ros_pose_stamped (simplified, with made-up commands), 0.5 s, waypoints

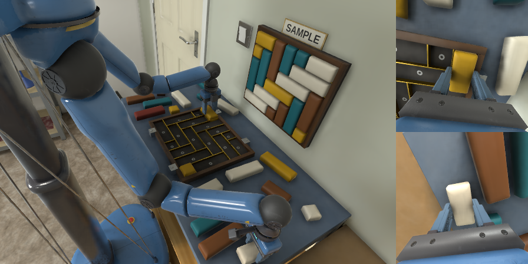R 404 -523 32, 1 0 -100, 11 99 0, 48. L 612 142 46, 1 0 -100, 100 1 1, 48. Base. Camera 99 -677 741, 36 66 -66, 89 -45 4
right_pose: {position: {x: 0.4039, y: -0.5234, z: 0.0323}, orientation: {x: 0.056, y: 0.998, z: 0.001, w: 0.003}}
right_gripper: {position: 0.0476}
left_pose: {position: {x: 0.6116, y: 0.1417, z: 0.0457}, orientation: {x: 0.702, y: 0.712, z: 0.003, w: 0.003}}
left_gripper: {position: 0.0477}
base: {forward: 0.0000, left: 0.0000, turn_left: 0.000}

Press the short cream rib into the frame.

right_pose: {position: {x: 0.4055, y: -0.5232, z: 0.0322}, orientation: {x: 0.059, y: 0.998, z: 0.000, w: 0.000}}
right_gripper: {position: 0.0379}
left_pose: {position: {x: 0.6120, y: 0.1416, z: 0.0437}, orientation: {x: 0.700, y: 0.715, z: -0.003, w: 0.000}}
left_gripper: {position: 0.0577}
base: {forward: 0.0003, left: -0.0002, turn_left: -0.001}
